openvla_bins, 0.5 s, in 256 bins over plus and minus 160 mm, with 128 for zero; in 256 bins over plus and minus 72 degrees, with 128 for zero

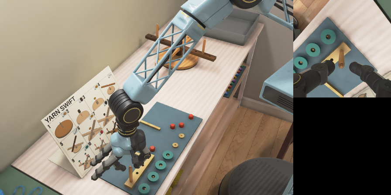R -59 237 1077, 1 76 65, -97 16 -17, 26, tips 0 -26 176, 30 124 157, 0 24 178, -30 122 159. Base. Camera 1006, -1 -76 -65

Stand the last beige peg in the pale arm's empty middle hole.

128 138 137 128 128 128 19 128 134 128 128 128 128 128 120 128 128 127 129 128 128 128
